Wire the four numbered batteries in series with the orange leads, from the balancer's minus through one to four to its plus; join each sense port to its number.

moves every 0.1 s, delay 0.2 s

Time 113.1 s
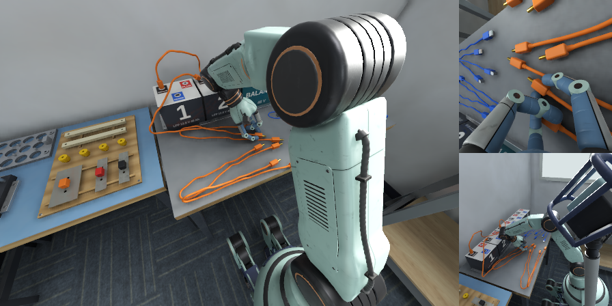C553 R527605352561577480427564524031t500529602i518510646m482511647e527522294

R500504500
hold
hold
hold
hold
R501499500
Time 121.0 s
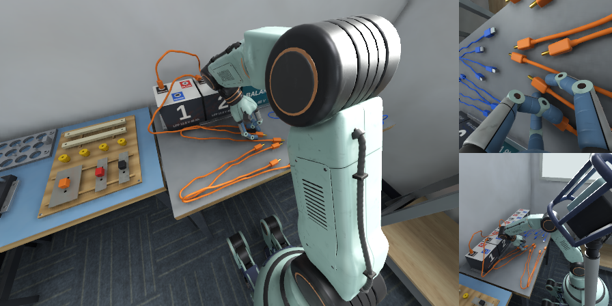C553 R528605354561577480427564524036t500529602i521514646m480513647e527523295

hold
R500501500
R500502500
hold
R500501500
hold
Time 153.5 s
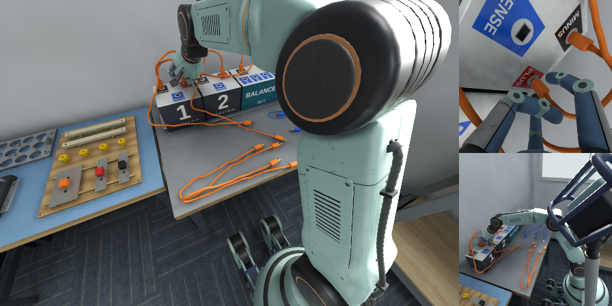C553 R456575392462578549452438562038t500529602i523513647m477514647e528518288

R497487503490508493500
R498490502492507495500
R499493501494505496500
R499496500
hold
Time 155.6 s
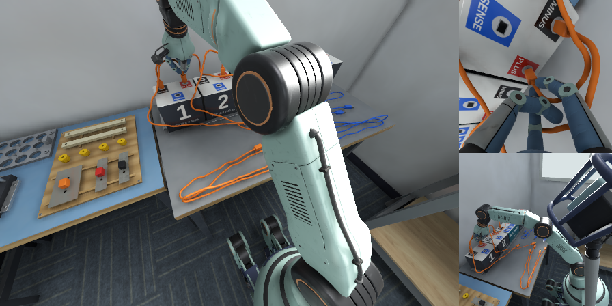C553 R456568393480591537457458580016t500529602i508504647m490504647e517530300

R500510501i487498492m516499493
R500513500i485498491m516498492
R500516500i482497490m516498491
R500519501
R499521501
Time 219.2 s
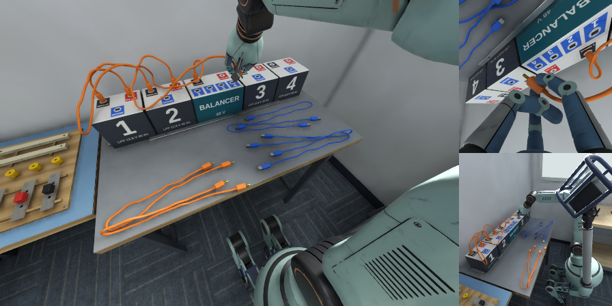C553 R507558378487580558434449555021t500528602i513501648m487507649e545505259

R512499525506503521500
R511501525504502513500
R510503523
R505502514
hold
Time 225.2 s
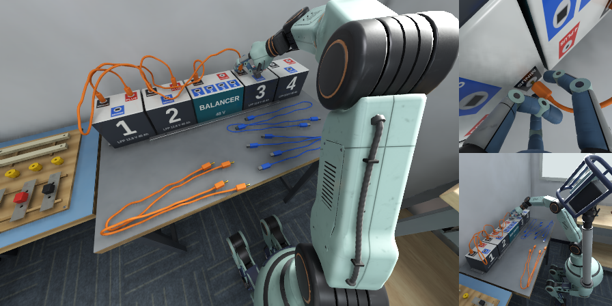C553 R511577417439565545448424539040t500528602i524510647m475515649e546523302

hold
hold
R500498500498502498500
R499495500496504496500
R498492500494506494500
R499491501492507492500
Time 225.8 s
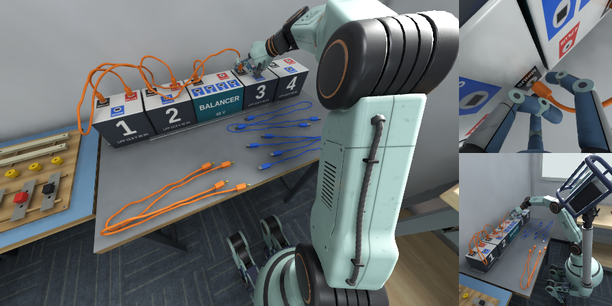C553 R511577417439565545448424539038t500528602i523513647m478513647e546523302

R498490501492507492500
R498491501492507492500
R498491501492507492500
R498491501493507492500
R498491501492508492500
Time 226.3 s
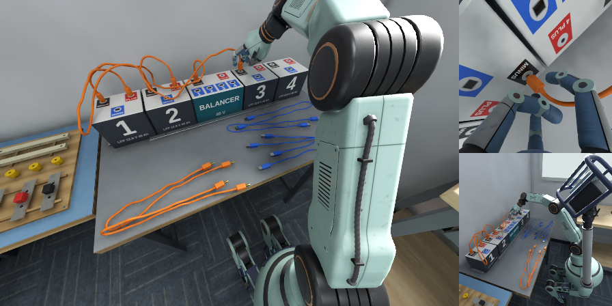C553 R511572417456579542444439556038t500528602i523513647m477513647e543525304

R498491501492507493500
R498494501494506494500
R499496501496504496500
R500497500498502498500
R500499500
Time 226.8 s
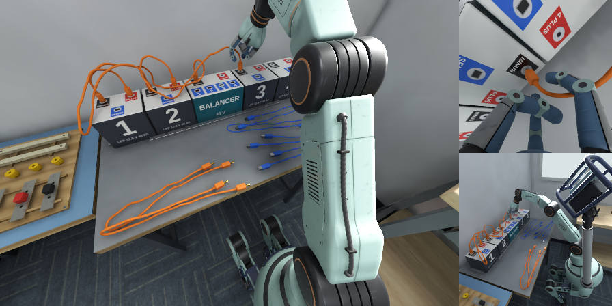C553 R511568417471589535445454570038t500528602i523513647m477513647e540532311

hold
hold
Ri491496500m508495500
Ri487493501m513493501
Ri487493500m513492500
Ri489494499m510494499
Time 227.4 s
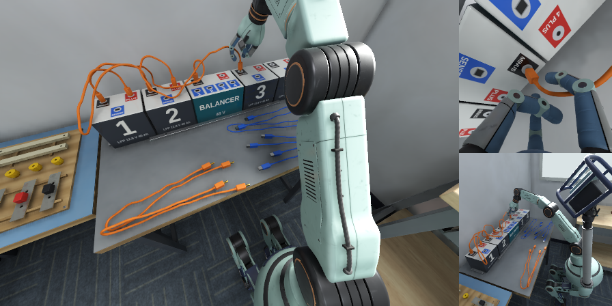C553 R511567417475591534446458573036t500528602i522512647m479512647e539534313

hold
hold
hold
hold
hold
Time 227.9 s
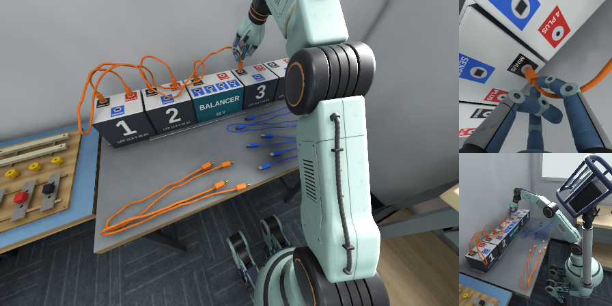C553 R511567417475591534446458573018t500528602i510505647m490505647e539534313

hold
R500505500
R500510500
R500513500m504499499
R501515501i494497498m506497498
R501517501i491494496m508495497
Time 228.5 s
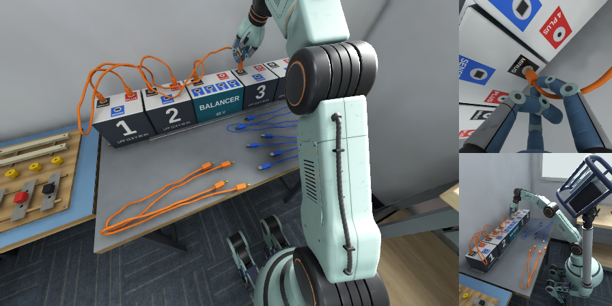C553 R511568417475591534446458572018t500528602i510505647m490505647e539533312

R500520502i488490494m509492496
R500521503i485486492m510488495
Ri484483491m511484493
Ri485481491m513480492
hold
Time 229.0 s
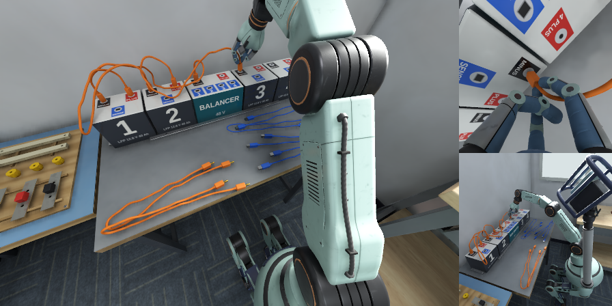C553 R510570417474589536446455571019t500528602i510508648m491508648e539531311

Ri498499498m504500498
Ri496500496m506501496
R500514501i495499494m507501494
R499507502i492495494m509497494
R499500502i490491494m511493494
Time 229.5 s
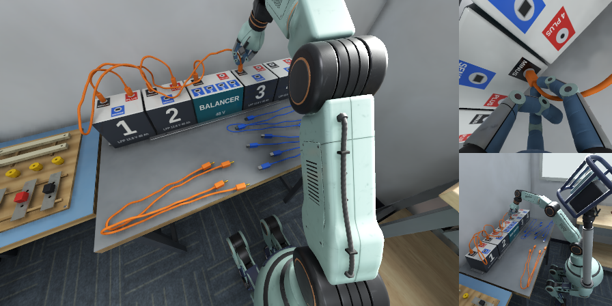C553 R511570417474590536446455572017t500528602i509506648m491505648e539531311

R499494502i487488494m514490494
R500493500
Ri495500500m503500501
R501496498i493502499m504503500
Ri490503498m506505499
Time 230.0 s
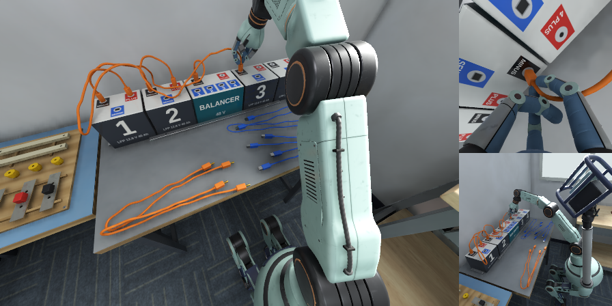C553 R511570417475591534446458573016t500528602i510502647m491502647e539533312

Ri488502496m509505497
Ri486501494m511504495
Ri486499491m513501493
Ri499505496m500507497
Ri506508498m494510498
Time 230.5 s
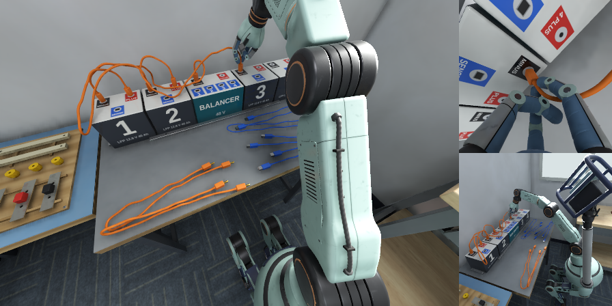C553 R511569417475591534446458573018t500528602i508507649m490506649e539533312

Ri511510499m490511499
Ri510504501m490502501
Ri506499501m495497501
Rm499495501
Ri500498500
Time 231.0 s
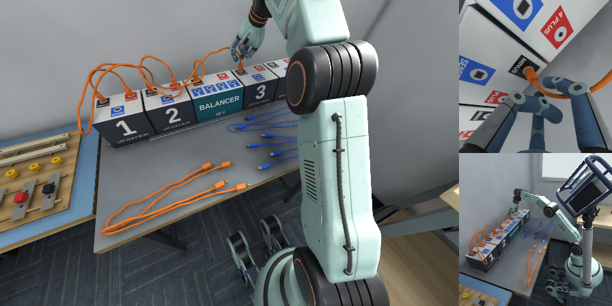C553 R511569417475591534446458573032t500528602i516514646m483516646e539533312

Ri500499500m501498500
hold
hold
R507497490
R514491480
R515477476
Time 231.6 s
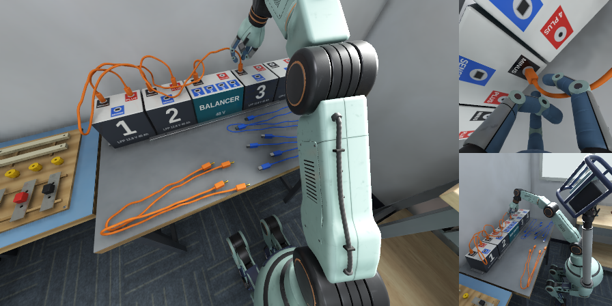C553 R511569417475591534446458573031t500528602i518511647m482511647e539533312

R511467478
R503462476
R496462471
R490472463499499498500
R486484457498496496500
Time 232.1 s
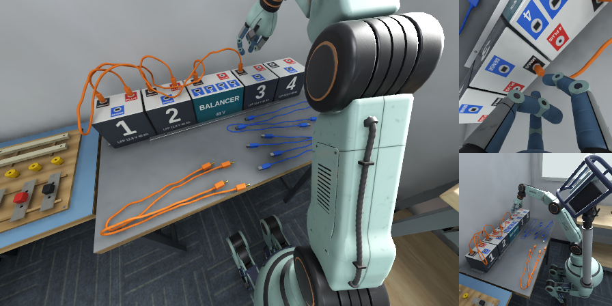C553 R516556405475591534446457572031t500528602i518511647m482511647e541523300

R484495456497491491500
R484503458495486485500
R484509459494483483500
R484513459495482483500
R484515460495483483500
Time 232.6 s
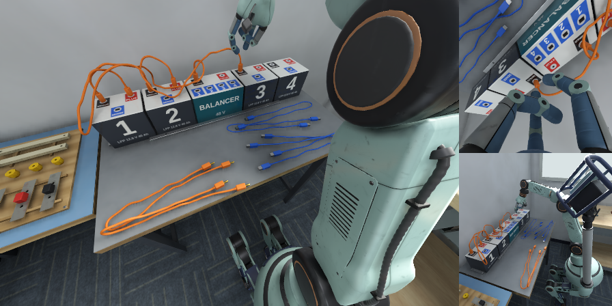C553 R510548383484595528432468566031t500528602i518511647m482511647e539513284

R483517460494483483500
R483520462494483483500
R484521462495483483500
R484522463495483483500
R484524463494483483500
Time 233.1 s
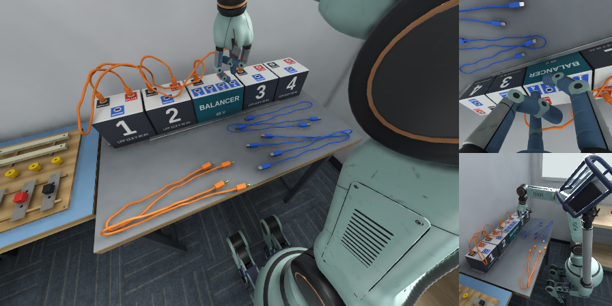C553 R502557361508598518409500541031t500528602i518511647m482511647e538510274

R485524465494483483500
R485526464494483483500
R485527464495483483500
R485528465495483483500
R485529465494483483500
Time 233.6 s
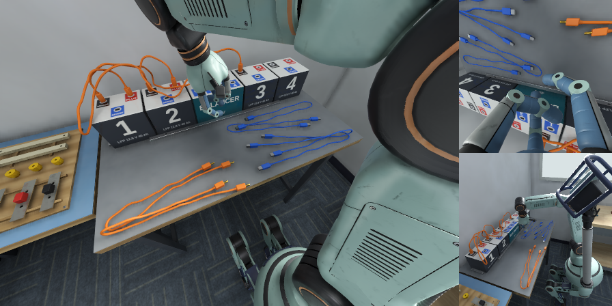C553 R494570340534593516406533508031t500528602i518511647m482511647e537509271

R486530466494484484500
R488532467495485485500
R489532469496486487500
R493528477497492492500
R497523486
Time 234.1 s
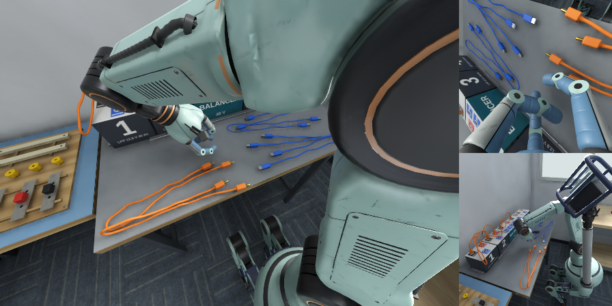C553 R487586322555580523423560477031t500528602i518511647m482511647e529511272

R500513494
hold
hold
R500500500
R501501500
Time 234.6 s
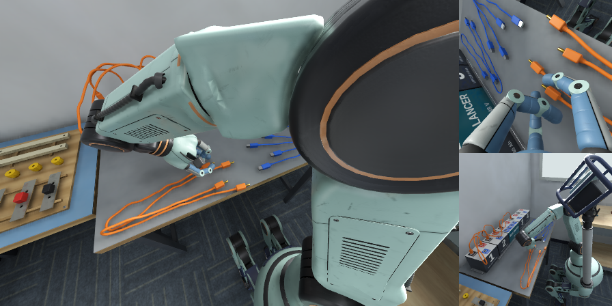C553 R486595315559576526430565470031t500528602i518511647m482511647e524513273

R507505502
R515510505
R521516507499501500500
R523520508
R517520506
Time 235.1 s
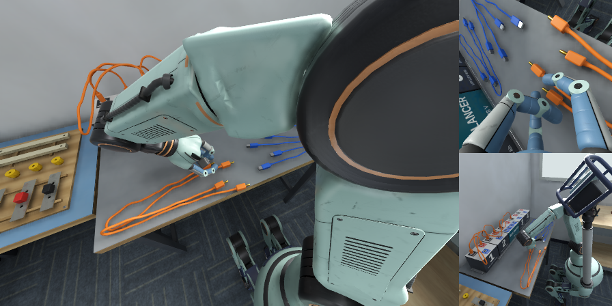C553 R489598316559576525430564470031t500528602i518511647m482511647e526512273

R509516503
R503509501
hold
Rm499501499
hold
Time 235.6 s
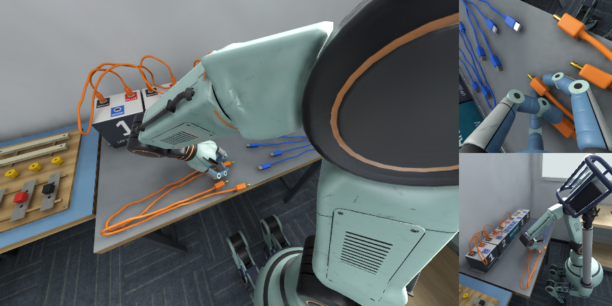C553 R496606318560577524429564471031t500528602i518511647m482510647e527512274

hold
R500498500i500501500
R500497500
R500497500m500500501
R500499500
hold
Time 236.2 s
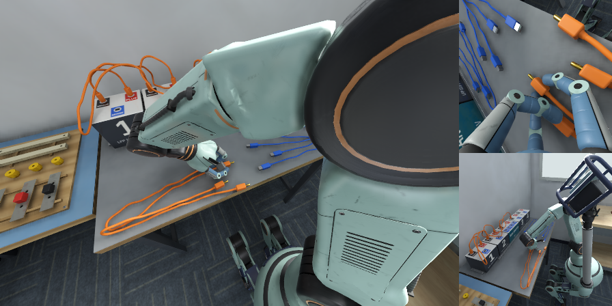C553 R496606318559577524429564471031t500528602i518511647m481511646e527512274

R500500500
hold
hold
R500501500
R500503500
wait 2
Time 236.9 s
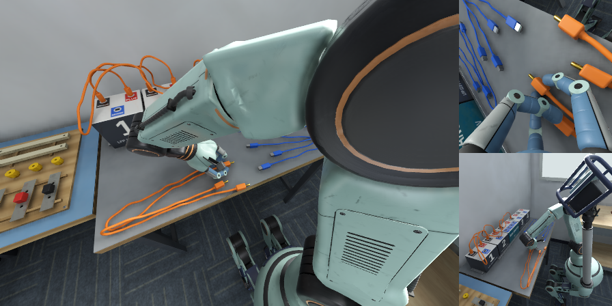C553 R496606318559577524429564471031t500528602i518511647m481511647e527512274

hold
hold
Ri490493499m511494499
Ri488493498m512493498
Ri488493497m513493497
Ri486493496m515493495
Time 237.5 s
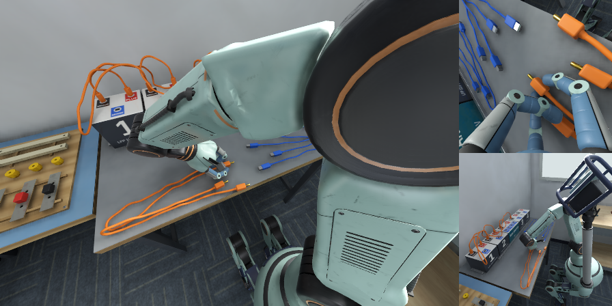C553 R496606318559577524429564471029t500528602i517510647m483510647e527512274

Ri484495495m517494494
hold
Ri483498494m515497494
hold
hold
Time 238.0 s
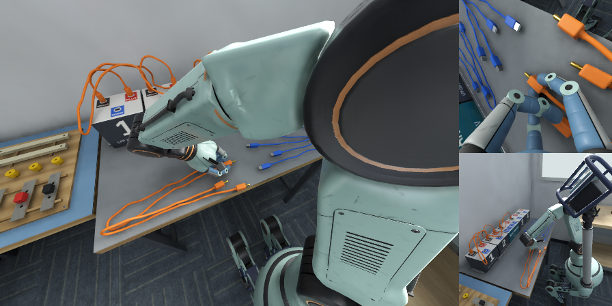C553 R496606318559577524429564471021t500528602i514503649m487503648e527512274

R502488496
R505474492501500501500
R509464490505500504500
R512459491510500507500
R514459495515501511500
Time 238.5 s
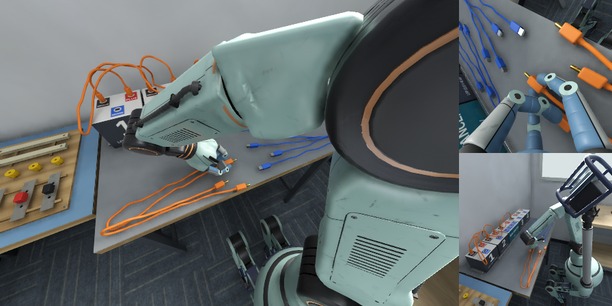C553 R497601317559577525429564471021t500528602i513503649m487503649e531510271

R515462499519501514500
R516465505519502516500
R518465510519502517500
R520469516518503517500
R520471522518503518500
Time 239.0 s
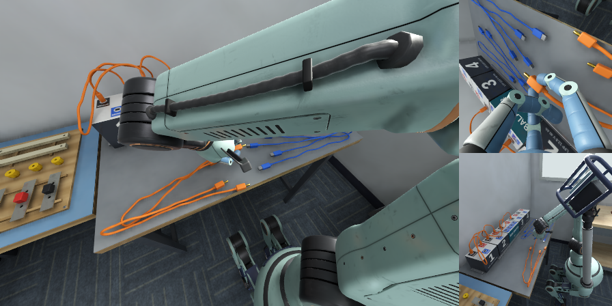C553 R504579316541578547415551489021t500528602i513503649m487503649e558505260

R520476528517504518500
R521480532516505519500
R521483536515506520500
R519487537514507520500
R518490541513508521500
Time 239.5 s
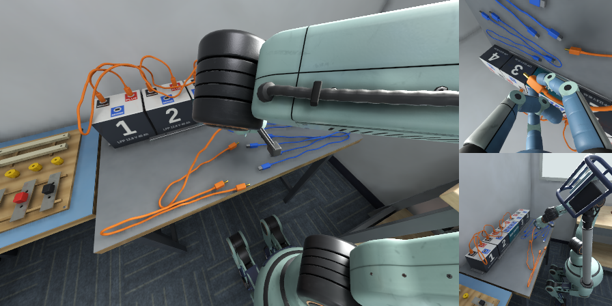C553 R515565330519570569402519507021t500528602i513503649m487503649e578508245

R517494541511508522500
R517496543509509522500
R516497544508510522500
R515499546506511523500
R514501547504511524500
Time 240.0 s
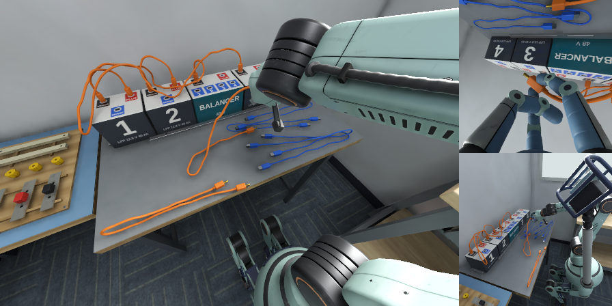C553 R524559352505559581405477522021t500528602i513502649m487503649e565507228

R513502548503511524500
R513503549501511524500
R512504547499511523500
R511505548498511523500
R508506547496511523500
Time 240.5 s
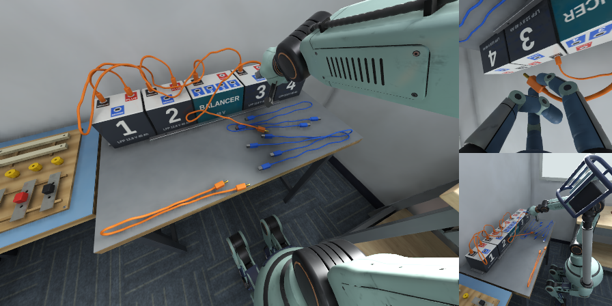C553 R531559377497554584430439537021t500528602i513502649m487503649e547504241

R507506547494510524500
R504507545493509523500
R501507545493508522500
R498508546494506518500
R495509546496504513500
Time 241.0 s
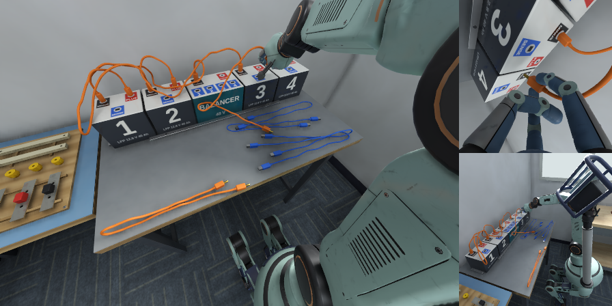C553 R534563403489560579470422555021t500528602i514501649m487504649e543507267

R493508538498502507500
R493506527
R495502514
hold
hold
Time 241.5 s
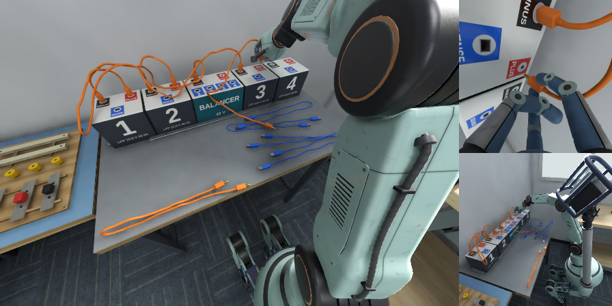C553 R532567424482563575490423562021t500528602i513501649m487504649e543516290

hold
hold
hold
R501501500500500501500
R501503500498500504500
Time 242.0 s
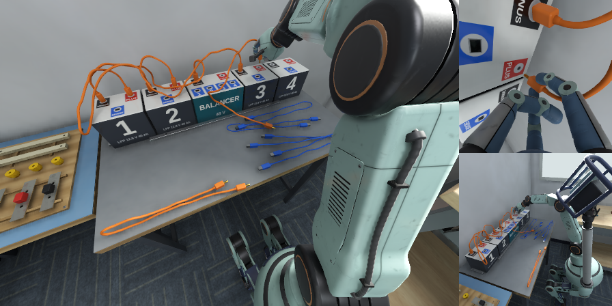C553 R531567425482563576490422562021t500528602i513501649m487504649e543516291

R502505500496500507500
R502506500496500507500
R501506500496500507500
R500507500497500505500
R501507500
